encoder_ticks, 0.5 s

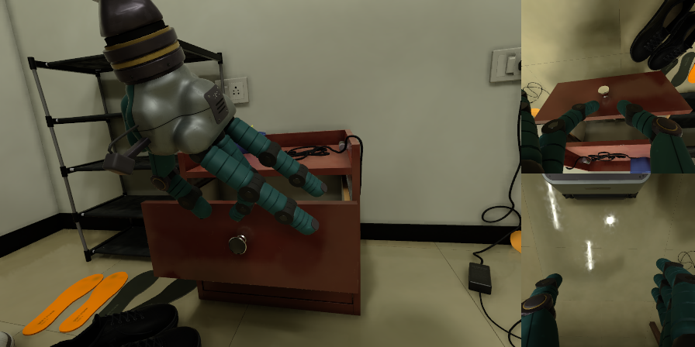R joints -11 75 3 90 -51 30 -31, 650 55 411, 0 0 -100, 0 100 0, 202, tips 0 -119 232, 37 116 235, 0 116 235, -37 116 235. L joints 42 93 -27 111 8 -56 -49, 165 554 161, 7 42 -90, -99 16 0, 38, tips 0 35 232, 37 -165 206, 0 -32 235, -37 -164 207. Torso joints 109. Camera 359 139 313, -26 94 -22, 97 24 -8
1922,2899,2082,3067,1472,2385,1701,202,0,-119,232,37,116,235,0,116,235,-37,116,235,2527,3107,1743,3311,2141,1410,1488,38,0,35,232,37,-165,206,0,-32,235,-37,-164,207,109

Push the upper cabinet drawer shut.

1922,2902,2083,3063,1472,2387,1699,202,0,-119,232,37,116,235,0,116,235,-37,116,235,2556,3134,1735,3232,2128,1452,1481,38,0,35,232,37,-164,206,0,-33,235,-37,-164,206,109
